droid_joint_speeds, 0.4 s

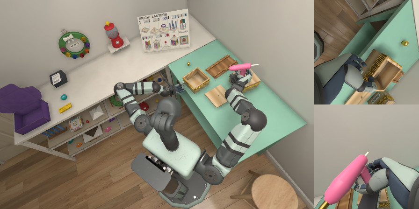R joints 135 10 38 100 35 38 73, 670 -70 244, 74 60 -32, 63 -77 1, 45, tips 12 8 104, 17 66 106, 3 66 105, -11 66 103. L joints 108 76 59 131 29 33 103, 514 249 79, 93 -35 -3, -1 -12 99, 20, tips 13 -16 91, 14 -62 91, 6 -36 62, -8 -34 55. Torso joints 657. Base. Camera -71 -214 1173, 27 42 -86, 59 -78 -20

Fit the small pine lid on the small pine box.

[0.00, 0.00, 0.00, 0.00, 0.00, 0.00, 0.00, 0.64, 0.000, 0.000, 0.000, 0.000, 0.000, 0.000, 0.000, 0.000, 0.000, 0.000, 0.000, 0.000, 0.39, 0.01, 0.09, -0.23, 0.39, -0.69, -1.41, 0.75, 0.000, 0.000, 0.000, 0.000, 0.000, 0.000, 0.000, 0.000, 0.000, 0.000, 0.000, 0.000, 0.000, 0.000, 0.000, 0.000]
